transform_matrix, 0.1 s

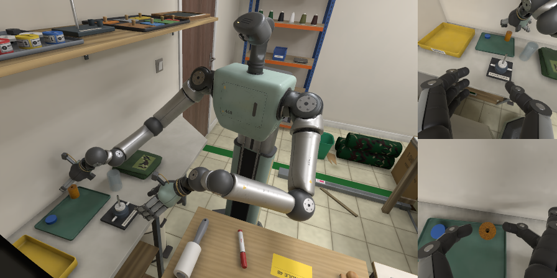R 655 -522 93, 30 -64 -71, -88 -47 5, 50, tips 0 -34 131, 23 102 129, 0 33 132, -23 103 129. L 581 -99 188, 37 -70 -61, -89 -47 1, 66, tips 0 42 145, 23 -41 146, 0 -41 146, -23 -41 146. Base. Camera 937 374 827, -70 -46 -54, -58 82 6
right matrix: 0.359 -0.884 0.300 0.655 -0.613 -0.465 -0.638 -0.522 0.704 0.045 -0.709 0.093; gripper: 0.050; thumb: 0.000 -0.034 0.131; index: 0.023 0.102 0.129; middle: 0.000 0.033 0.132; ring: -0.023 0.103 0.129
left matrix: 0.288 -0.885 0.365 0.581 -0.539 -0.465 -0.703 -0.099 0.792 0.005 -0.611 0.188; gripper: 0.066; thumb: 0.000 0.042 0.145; index: 0.023 -0.041 0.146; middle: 0.000 -0.041 0.146; ring: -0.023 -0.041 0.146
base: 0.000 0.000 0.000

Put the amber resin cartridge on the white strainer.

right matrix: 0.361 -0.884 0.297 0.655 -0.611 -0.465 -0.640 -0.522 0.704 0.049 -0.708 0.089; thumb: 0.000 -0.035 0.130
left matrix: 0.288 -0.885 0.366 0.581 -0.538 -0.465 -0.703 -0.099 0.792 0.005 -0.610 0.188; thumb: 0.000 0.043 0.145; index: 0.023 -0.041 0.147; middle: 0.000 -0.041 0.147; ring: -0.023 -0.041 0.147
